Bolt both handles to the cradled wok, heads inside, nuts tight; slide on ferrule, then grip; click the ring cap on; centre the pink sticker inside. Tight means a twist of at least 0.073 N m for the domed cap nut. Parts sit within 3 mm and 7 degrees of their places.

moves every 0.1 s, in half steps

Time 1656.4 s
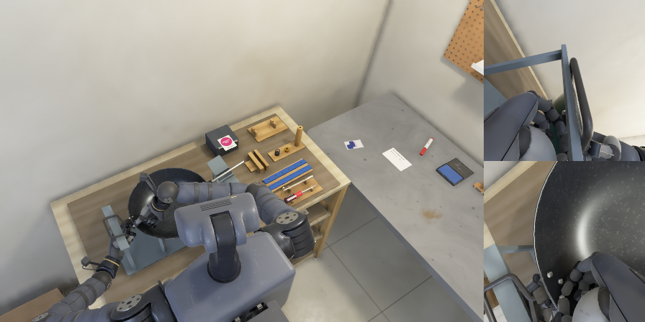C552 R406831427432550447509579561000t518536606i519555608m506543571r491540563l479539556e516800441 L405831427578462550543475413000t518463607i519446608m507456566r490458558l478459553e369794325

Ri501493496m500500497l501501498
Rm500500497r500500497l500500498
Rm500500497l500500498
R500500500495502498500m500500497r500501497l500500498
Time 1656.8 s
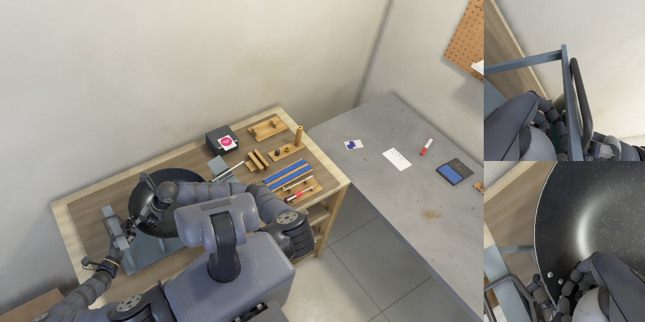C552 R406831427431550447509579561000t518536606i519555608m506543567r490540559l479540554e516800441 L405831427578462550543475413000t518463607i519446608m507456566r490458558l478459553e369794325

R499500497469520477500e470488499
R499498497442540454500t500505498i501494497m500501498l500501498
R499498497429548444500t500504498i501496498m500501498r500501498
R499498497428548441500
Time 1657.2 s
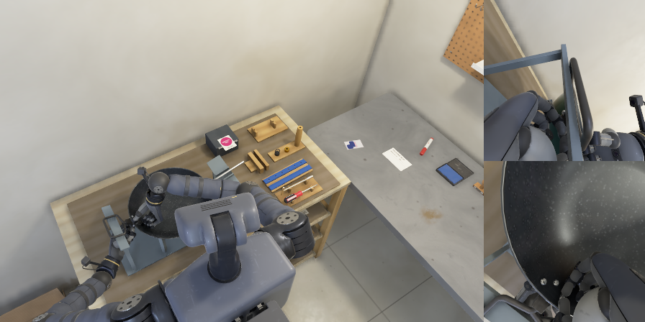C552 R406830427432549446543587524000t517536606i519554608m506544564r490541557l478541552e507797439 L405831427578462550543475413000t518463607i519446608m507456566r490458558l478459553e369794325

R499496497426548440500t501503498m500501500r500501500l500500501
R499496497431546445500m500500502r499501502
R499498497457528465500t501503499l500500502
R501500498484510486500m500499502r500500502
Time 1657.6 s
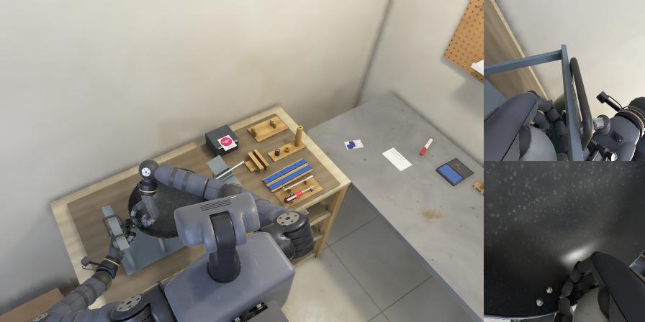C552 R406830426433549443571564471000t517536606i519554608m506544565r490542558l478541553e494794435 L405831427578462550543475413000t518463607i519446608m507456566r490458558l478459553e369794325

R501500498m500500502
hold
hold
R502500501526482520500t501503499i500497499
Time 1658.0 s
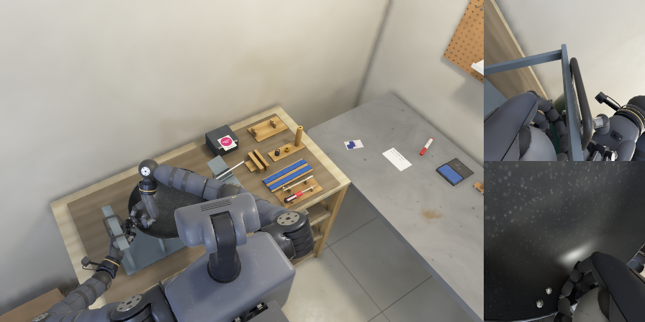C552 R406830426434549444572563470000t517536606i519554608m506544567r490542559l478541553e494793435 L405831427578462550543475413000t518463607i519446608m507456566r490458558l478459553e369794325

R504500502553464544500t500501500i500499500e549512522
R504500502566456554500t500499500i500501500
R504502502569454555500t499497500i500502500
R503502503571452556500t500496500i500504500 Lt500496498
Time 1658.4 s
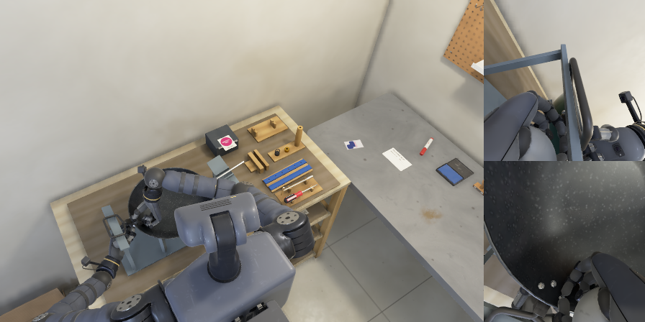C552 R406830427432549445545586523000t517535606i519555608m506544567r490542559l478541553e506797439 L405831427578462550543475413000t518463607i519446608m507456566r490458558l478459553e369794325

R501500503568454555500t500498500i500505500m500500501r500500501l500500501
R500500500546468538500i499504500m500499504r500500502l501498503e548510511
R499502497522484519500m500499505r500500503l501499504 Lt500497499m500500501r500500501
R498502499508496506500m500500505l501499504 Ll501501501
